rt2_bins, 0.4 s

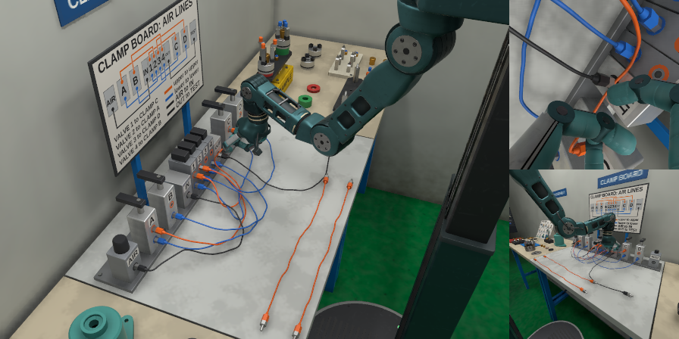R 556 -129 78, 55 5 -83, 83 6 56, 31, tips 0 27 108, 19 11 137, -19 11 136. Base. Camera 29 923 973, 31 -71 -64, -92 -40 0

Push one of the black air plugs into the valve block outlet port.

0 134 130 120 139 137 126 199 128 128 129 128 128 128 128 128 128 128 128 128
